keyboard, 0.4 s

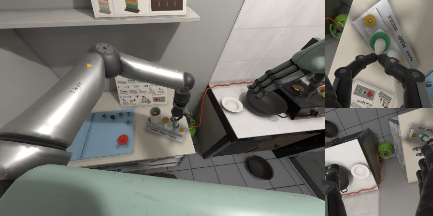R 376 242 246, 0 100 0, -99 0 10, 126, tips 0 -75 145, 23 74 147, 0 74 147, -23 74 147. L 93 591 352, 1 100 3, -85 2 -52, 0, tips 0 7 144, 23 -96 135, 0 -10 146, -23 -97 134. Base. Camera 1602, 0 80 60, 100 0 0

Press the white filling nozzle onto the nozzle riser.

L> a1 r12 w1 thumb 0 4 1 index 0 -1 -1 middle 0 -9 3 ring 0 1 1
